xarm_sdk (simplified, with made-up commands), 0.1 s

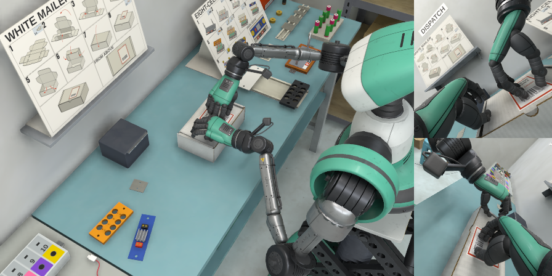R 511 -48 933, 6 1 -100, 7 100 1, 21, tips 17 29 124, 22 65 125, 4 66 126, -12 66 121, -27 68 109. L 529 61 942, 67 -1 -74, -74 0 -67, 23, tips 16 -29 123, 21 -66 125, 4 -66 125, -13 -67 122, -28 -69 109. Base. Camera 10 925 2062, 33 -57 -75, -87 -50 -1
right.set_servo_cartesian([510.5, -48.0, 932.8, 179.3, 3.2, 175.9])
right.set_gripper_position(186)
right.move_thumb(16.8, 29.5, 124.3)
right.move_index(21.7, 65.3, 125.5)
right.move_middle(4.2, 65.7, 125.5)
right.move_ring(-12.2, 66.3, 121.3)
right.move_little(-27.2, 68.2, 109.4)
left.set_servo_cartesian([529.1, 61.2, 942.1, -137.6, -0.4, -90.4])
left.set_gripper_position(202)
left.move_thumb(15.6, -28.6, 123.3)
left.move_index(21.3, -66.5, 125.3)
left.move_middle(4.2, -66.4, 124.9)
left.move_ring(-12.7, -67.0, 121.8)
left.move_little(-27.9, -69.0, 109.3)
base.move(0.0, 0.0, 0.0)

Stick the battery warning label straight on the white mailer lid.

right.set_servo_cartesian([542.1, -48.6, 929.0, 179.7, 3.2, 175.9])
right.set_gripper_position(202)
right.move_thumb(14.6, 27.1, 124.2)
right.move_index(21.6, 65.2, 125.6)
right.move_middle(4.2, 65.5, 124.8)
right.move_little(-27.3, 67.9, 109.4)
left.set_servo_cartesian([529.7, 60.3, 932.3, -138.3, -0.3, -90.4])
left.set_gripper_position(417)
left.move_thumb(14.7, -3.7, 125.3)
left.move_index(21.3, -66.7, 125.1)
left.move_ring(-12.8, -67.1, 121.8)
left.move_little(-27.9, -68.7, 109.3)
base.move(0.1, 0.0, 0.0)
